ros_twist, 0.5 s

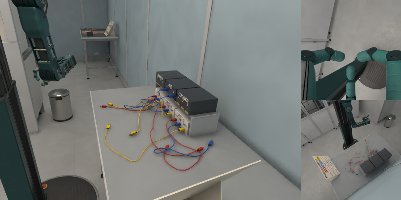R 11 368 121, -58 17 -80, 76 -23 -60, 28, tips 0 -22 137, 19 11 136, -19 11 137. Base. Camera 196 -1016 596, 34 84 -42, 93 -36 3

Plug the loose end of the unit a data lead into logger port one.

twist: {linear: {x: 0.000, y: 0.000, z: 0.000}, angular: {x: 0.00, y: 0.00, z: 0.00}}
gripper: {position: 0.028}
thumb: {thumb_x: 0.000, thumb_y: 0.000, thumb_z: 0.000}
index: {index_x: 0.000, index_y: 0.000, index_z: 0.000}
middle: {middle_x: 0.000, middle_y: 0.000, middle_z: 0.000}
cmd_vel: {linear: {x: 0.000, y: 0.000}, angular: {z: -0.573}}
